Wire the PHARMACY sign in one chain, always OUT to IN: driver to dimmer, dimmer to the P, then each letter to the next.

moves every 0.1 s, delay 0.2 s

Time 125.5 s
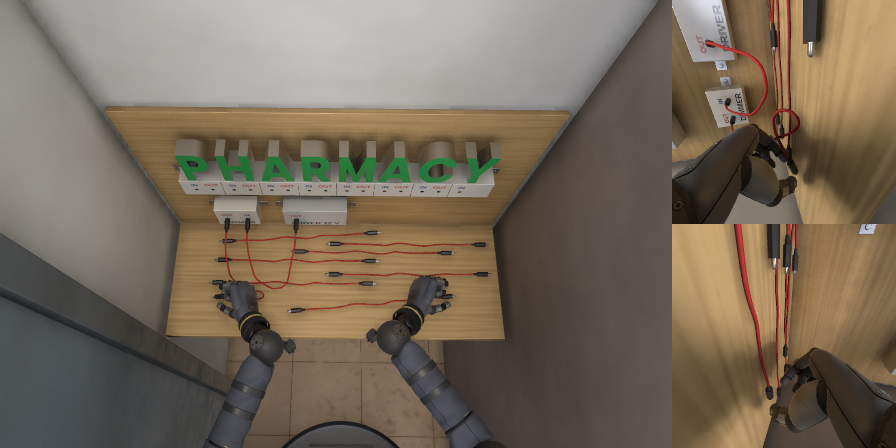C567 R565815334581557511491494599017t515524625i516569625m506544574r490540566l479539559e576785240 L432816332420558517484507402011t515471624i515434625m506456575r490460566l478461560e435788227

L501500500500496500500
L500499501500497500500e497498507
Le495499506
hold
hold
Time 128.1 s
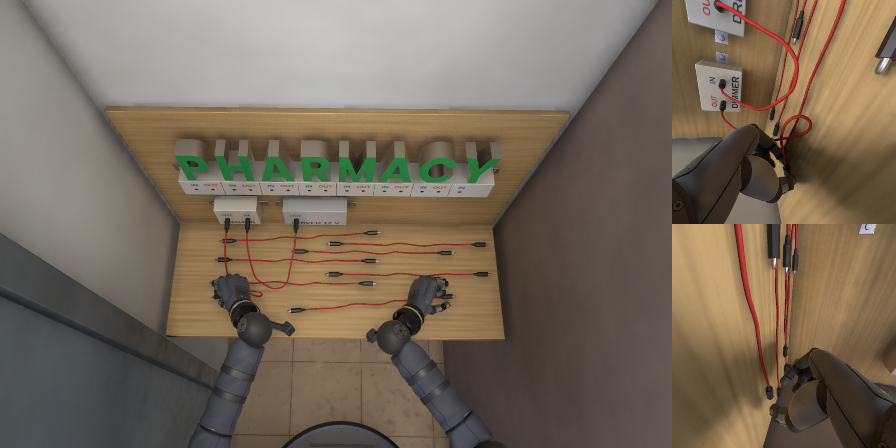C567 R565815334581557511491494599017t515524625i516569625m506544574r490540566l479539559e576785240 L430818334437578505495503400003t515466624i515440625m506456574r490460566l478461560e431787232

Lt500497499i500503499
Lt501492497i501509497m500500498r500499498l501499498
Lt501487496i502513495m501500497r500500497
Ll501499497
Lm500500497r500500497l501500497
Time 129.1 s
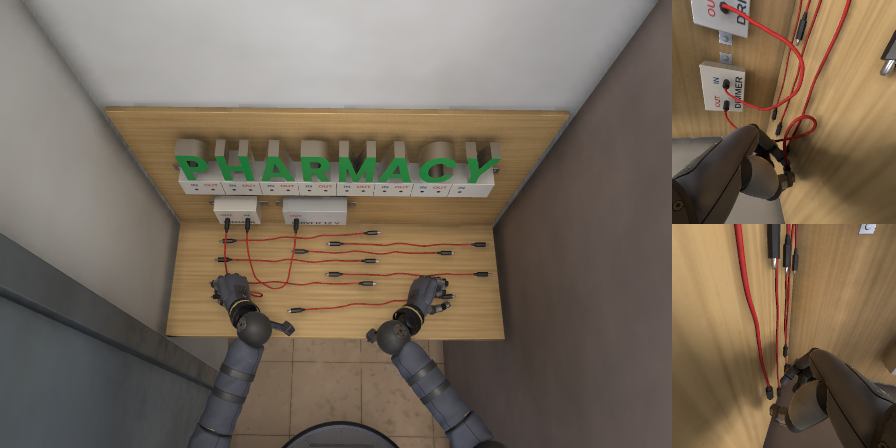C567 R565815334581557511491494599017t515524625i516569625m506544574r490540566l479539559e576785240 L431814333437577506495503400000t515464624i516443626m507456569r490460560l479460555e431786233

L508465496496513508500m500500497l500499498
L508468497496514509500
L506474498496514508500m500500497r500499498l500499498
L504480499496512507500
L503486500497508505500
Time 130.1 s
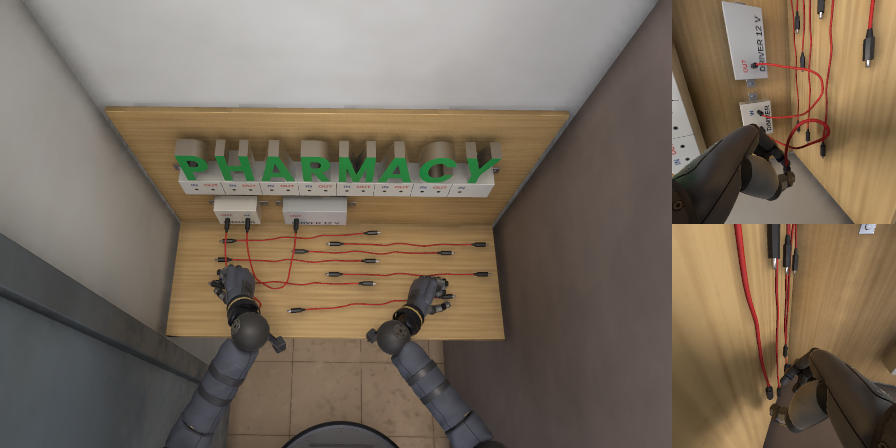C567 R565815334581557511491494599017t515524625i516569625m506544574r490540566l479539559e576785240 L435791332427565521464489407000t515464624i516443625m507455563r490457556l478459551e421783238

hold
Le511505495
Le524509491
Le531510489
Le532509490
Le525506493
hold
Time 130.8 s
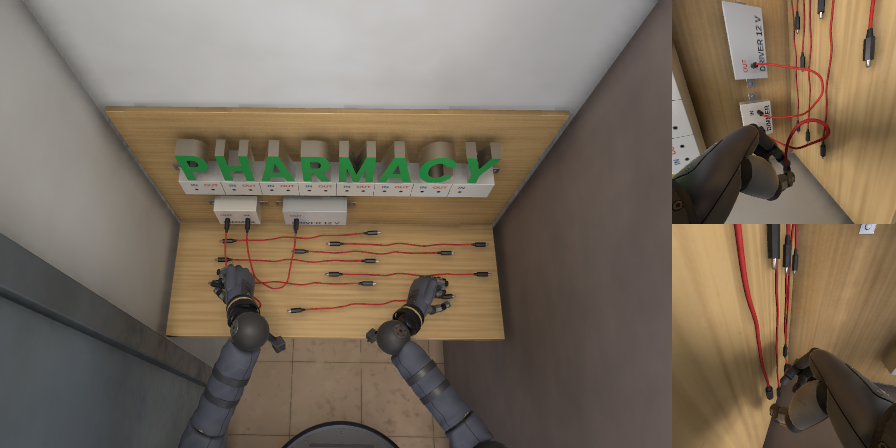C567 R565815334581557511491494599017t515524625i516569625m506544574r490540566l479539559e576785240 L435791332427565521464489407000t514464624i516443625m507455563r490457556l478459551e433786234

hold
hold
hold
hold
L501497499499503502500
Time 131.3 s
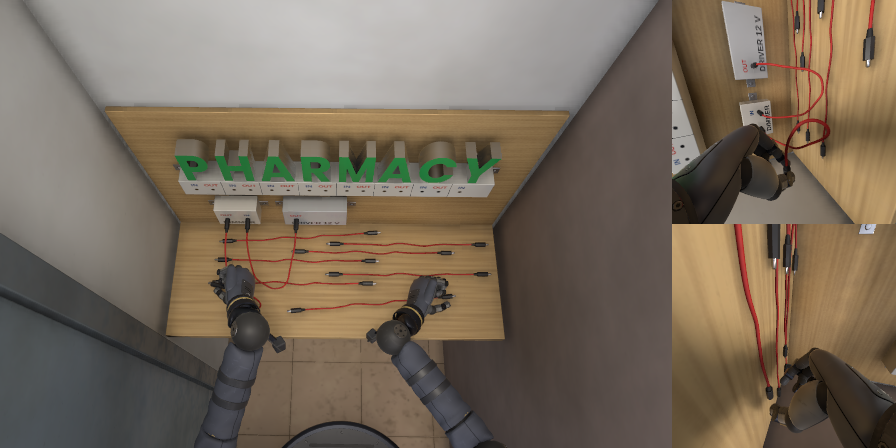C567 R565815334581557511491494599017t515524625i516569625m506544574r490540566l479539559e576785240 L435791332427565521464489407000t514464624i516443625m507455563r490457556l478459551e436787233

L501493499498506504500e486497504
L501489500497508505500e483496507
L500486501497509505500
L500483503496512507500
L500482503495514509500
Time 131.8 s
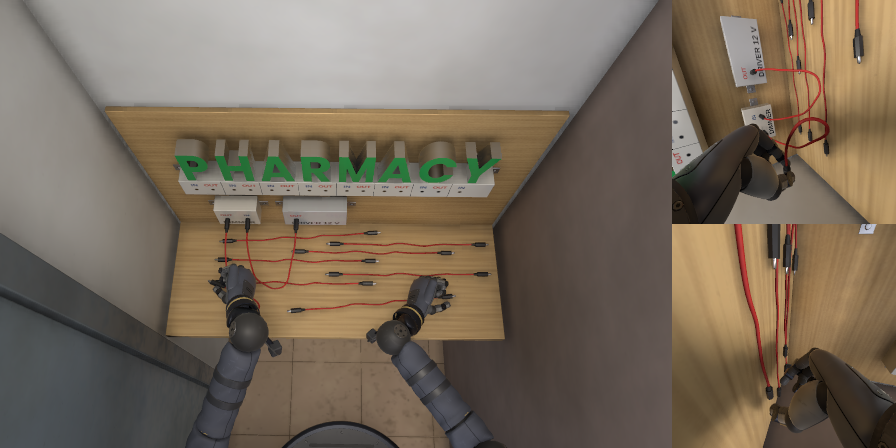C567 R565815334581557511491494599017t515524625i516569625m506544574r490540566l479539559e576785240 L435787333425561527455483412000t514464624i516443625m507455563r490457556l478459551e430786235

L499483503496514508500
L498486503497512506500
L498490502497508505500
L499493501498505503500
L500497501499503501500
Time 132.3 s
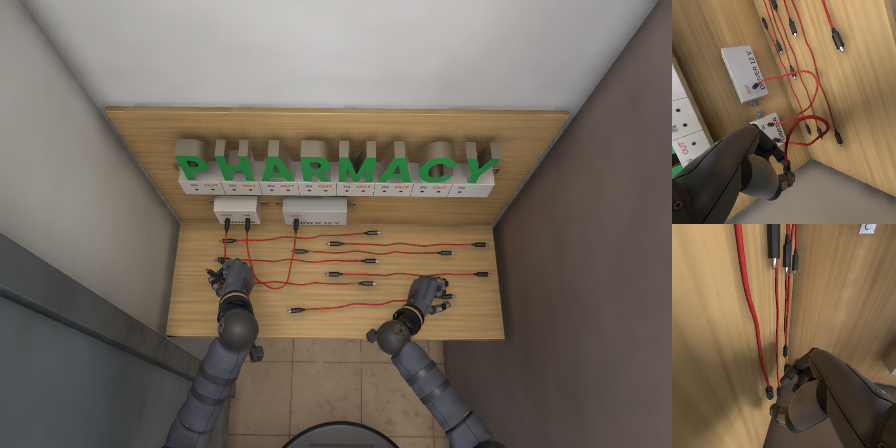C567 R565815334581557511491494599017t515524625i516569625m506544574r490540566l479539559e576785240 L434779335425553539440470426000t514464624i516443625m507455563r490457556l478459551e422782240

hold
L500500500
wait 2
Le512505497
Le525510494
Le532511493
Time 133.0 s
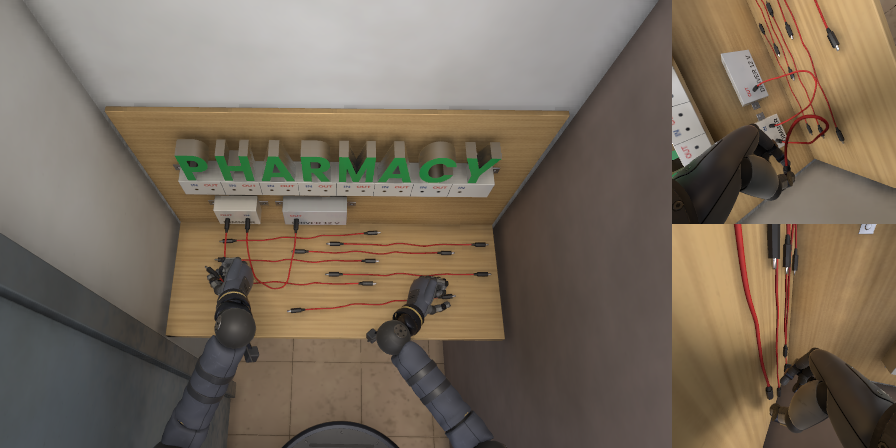C567 R565815334581557511491494599017t515524625i516569625m506544574r490540566l479539559e576785240 L434778335425552541438469428000t514464624i516443625m507455563r490457556l478459551e423782240

Le533509493
Le527506495
hold
L500500500
hold
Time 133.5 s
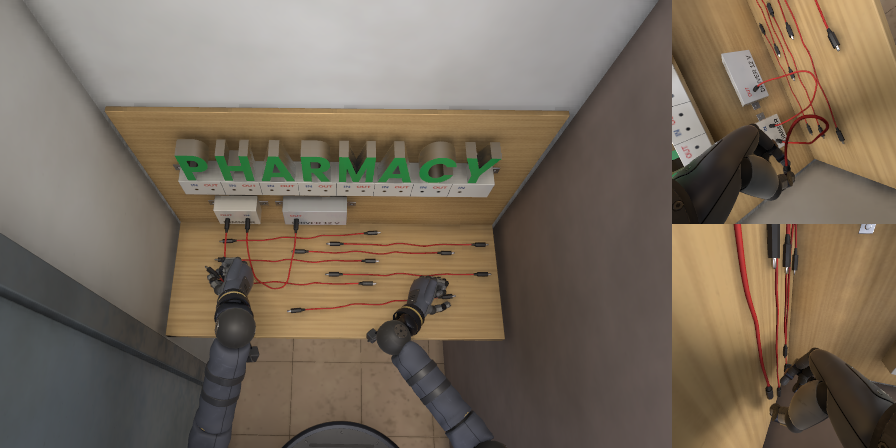C567 R565815334581557511491494599017t515524625i516569625m506544574r490540566l479539559e576785240 L435778335425552541439469428000t514464624i516443625m507455563r490457556l478459551e436786238

hold
hold
L500496500500502502500
L499493501499505504500e485496505
L498490502498508505500e475493509
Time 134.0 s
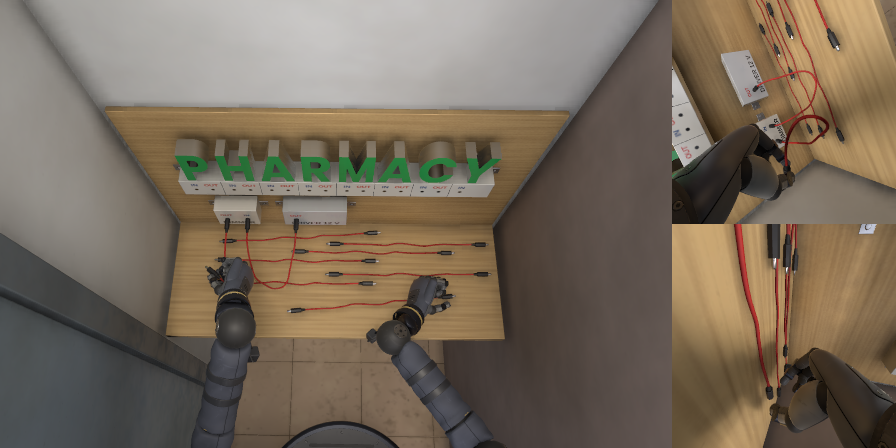C567 R565815334581557511491494599017t515524625i516569625m506544574r490540566l479539559e576785240 L435777335425551542438468428000t514464624i516443625m507455563r490457556l478459551e436786238

L497489502497510505500e475492511
L498485503496512507500e479491513
L498483504495514509500
L498483504496514508500
L498486504496511506500
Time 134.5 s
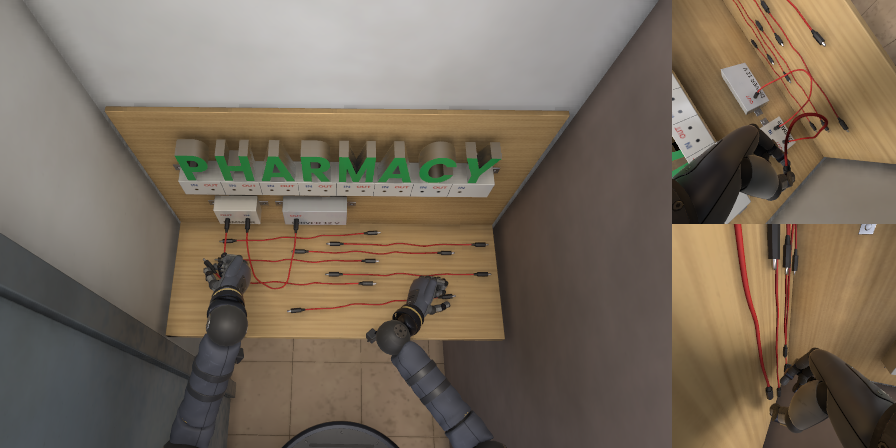C567 R565815334581557511491494599017t515524625i516569625m506544574r490540566l479539559e576785240 L434770337428545553430456444000t514464624i516443625m507455563r490457556l478459551e424782244

L498489503497508505500
L499493502498506503500
L499497501
hold
L500499500
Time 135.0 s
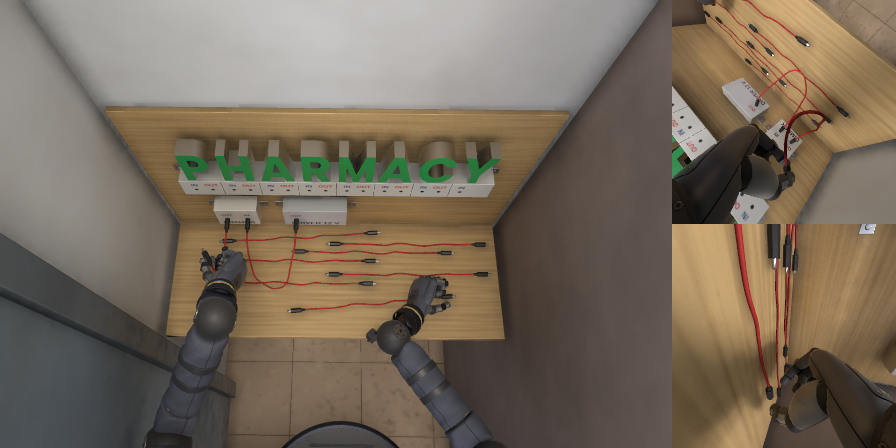C567 R565815334581557511491494599017t515524625i516569625m506544574r490540566l479539559e576785240 L433765339433542561427448456000t514464624i516443625m507455563r490457556l478459551e418778248

hold
hold
L500500500500500501500e515506498
Le529512497
L501500499500500500500e534512496
L501500499e535510497
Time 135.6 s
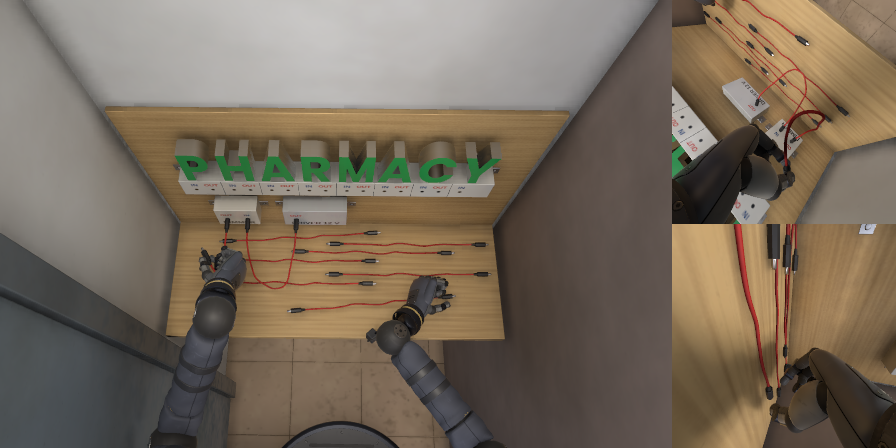C567 R565815334581557511491494599017t515524625i516569625m506544574r490540566l479539559e576785240 L433765339433542561427447456000t514464624i516443625m507455563r490457556l478459551e424781248

Le536508498
Le527505499
hold
L500500500
hold
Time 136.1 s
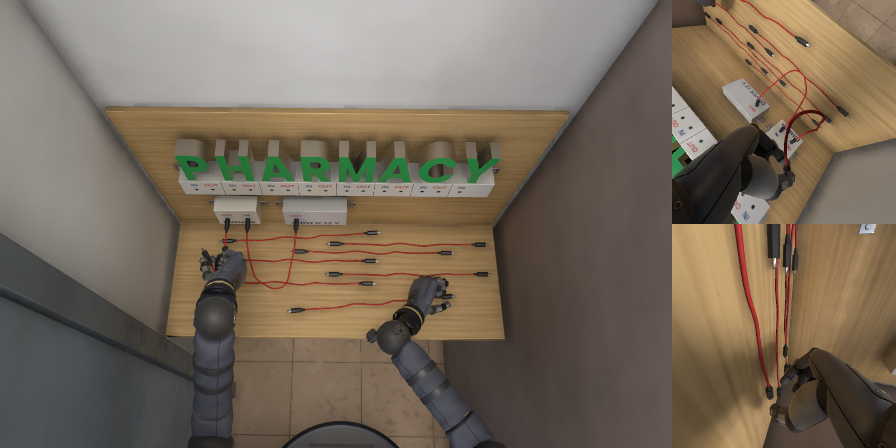C567 R565815334581557511491494599017t515524625i516569625m506544574r490540566l479539559e576785240 L433765339433542561427447456000t514464624i516443625m507455563r490457556l478459551e439784247

hold
hold
L500497501499503501500
L499494503499505503500e485495507
L497491504498507504500e475492510
L496489505497510505500e475490513
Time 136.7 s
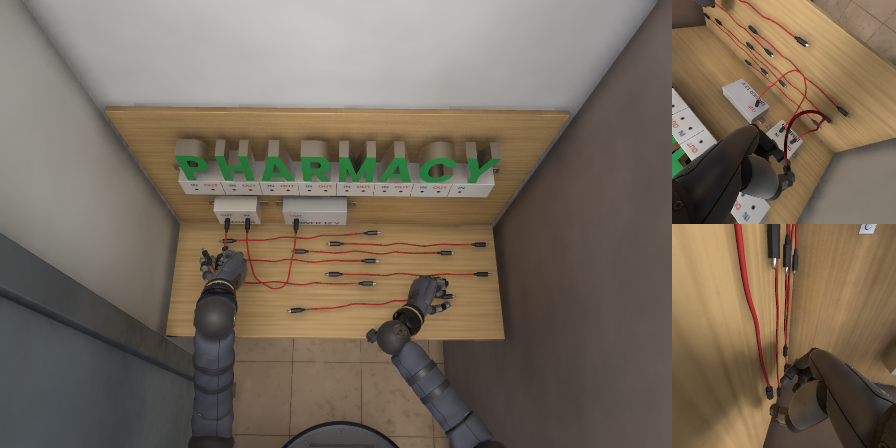C567 R565815334581557511491494599017t515524625i516569625m506544574r490540566l479539559e576785240 L433764339434541563427446458000t514464624i516443625m507455563r490457556l478459551e436783248

L495485508496513507500
L495483509495514509500
L495484509496513508500
L495486509497512507500t503481493
L495489507497509505500
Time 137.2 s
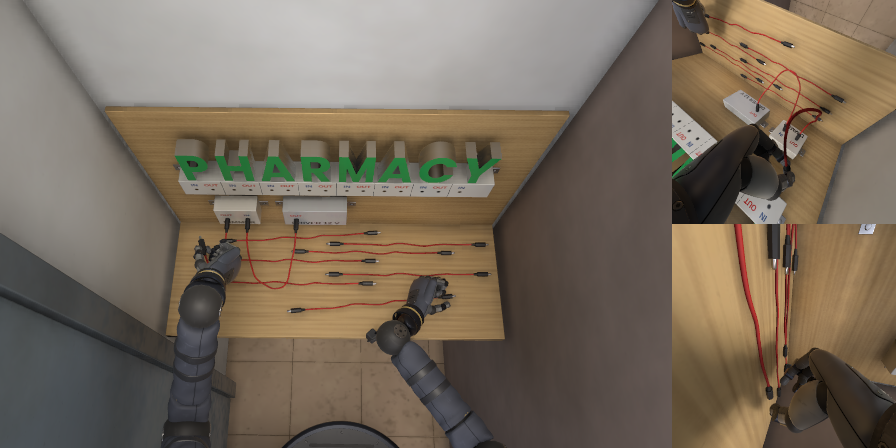C567 R565815334581557511491494599017t515524625i516569625m506544574r490540566l479539559e576785240 L431757343443538573428434478000t514464624i516443625m507455563r490457556l478459551e424777257

L497493504498505503500
L499497502
L500499501500501500500
hold
hold
